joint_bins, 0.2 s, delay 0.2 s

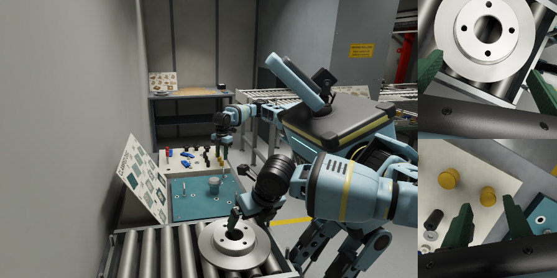R joints 108 91 -86 124 89 -89 -4, 354 -440 55, 0 0 -100, -61 79 0, 40. L joints 148 64 -117 113 -59 66 -37, 461 251 169, 9 -45 -89, -98 -20 0, 110. Torso joints 428. Base. Camera 692 805 622, -20 -92 -34, -98 21 -1

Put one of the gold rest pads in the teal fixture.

123 127 125 127 123 135 128 94 128 128 128 128 128 128 128 255 128 128 128 128
